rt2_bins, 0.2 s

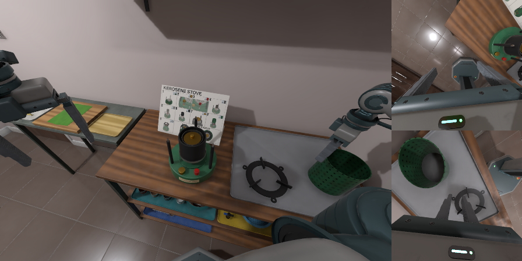R 260 -622 219, 0 1 -100, -24 97 1, 31. L 483 204 396, 0 0 -100, 20 -98 0, 128. Base. Camera 129 -32 690, 67 -27 -70, -37 -93 0

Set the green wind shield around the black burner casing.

0 108 101 121 128 128 111 194 128 128 128 128 128 128 0 128 128 128
